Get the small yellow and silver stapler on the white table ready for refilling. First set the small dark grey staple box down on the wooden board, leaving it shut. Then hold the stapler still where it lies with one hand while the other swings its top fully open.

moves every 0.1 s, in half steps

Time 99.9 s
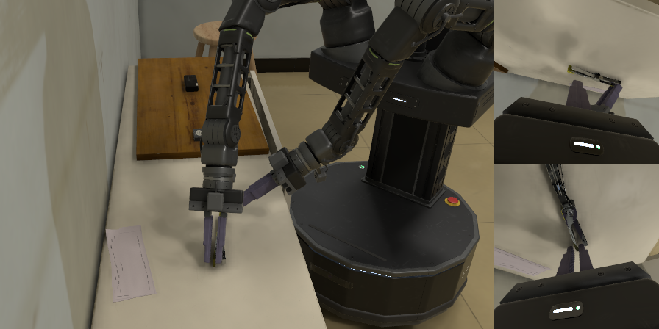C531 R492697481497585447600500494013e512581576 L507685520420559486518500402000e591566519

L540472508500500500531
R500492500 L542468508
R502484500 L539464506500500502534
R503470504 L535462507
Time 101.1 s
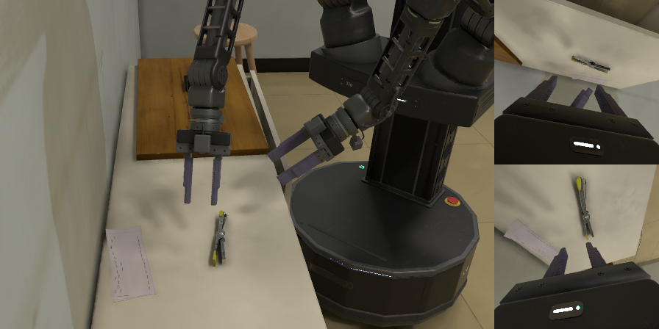C531 R484671501497590456600500494049e509555591 L525664524420559486518500402088e604545519

R482472531508500499539
R492486515
hold
hold
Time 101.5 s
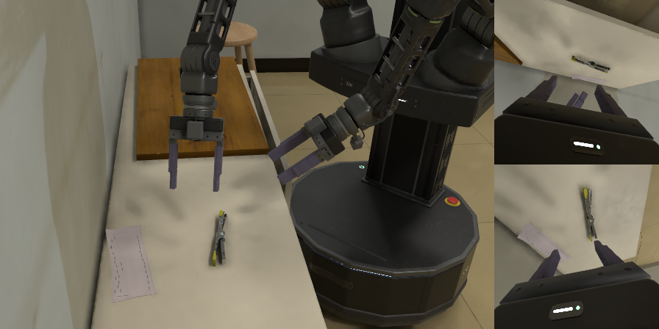C531 R481667505498591459600500494085e509552594 L525664524420559486518500402088e604545519

hold
hold
R502498502
hold
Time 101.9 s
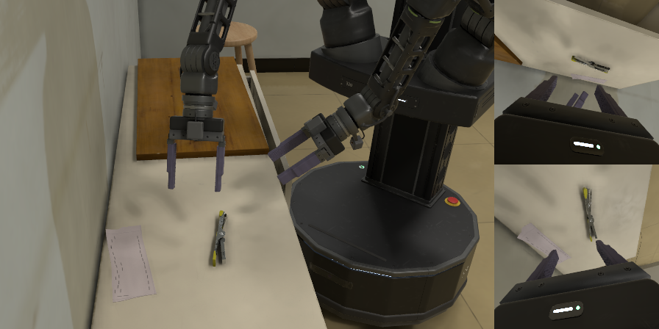C531 R481667505498591459600500494088e509552594 L525664524420559486518500402088e604545519

hold
hold
hold
hold
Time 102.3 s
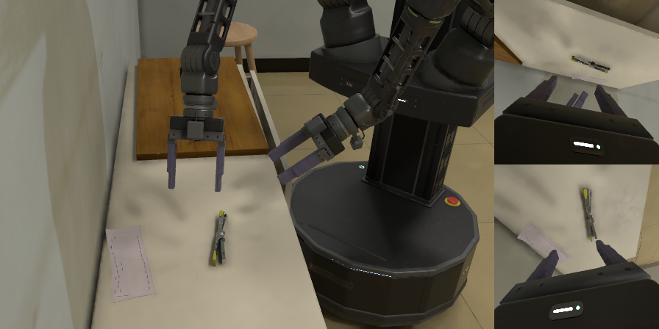C531 R481667505498591459600500494088e509552594 L525664524420559486518500402088e604545519

done
